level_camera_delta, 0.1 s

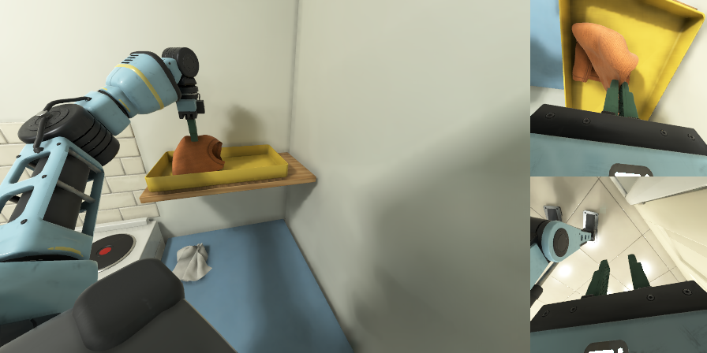R 260 923 -217, 0 100 -1, 96 0 -26, 32. L -235 138 587, -4 99 11, -25 -11 96, 4. Base. Head 36 26. Camera 1473, 0 44 90, 100 0 0

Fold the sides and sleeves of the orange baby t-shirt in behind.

R500500500 L502493498502500500498 B500500500 E500500
